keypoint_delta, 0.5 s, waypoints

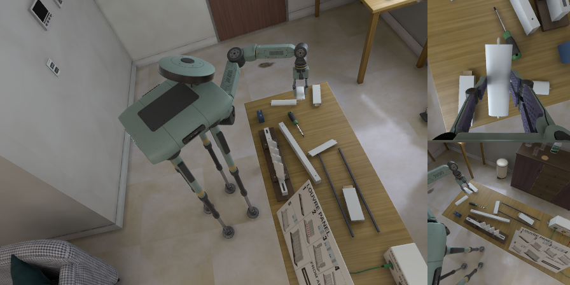R 197 1249 1182, -8 94 -32, -99 -4 14, 45. Base. Camera 2170, -21 79 58, 97 26 0

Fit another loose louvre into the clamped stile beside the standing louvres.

R452490427419431404456430426
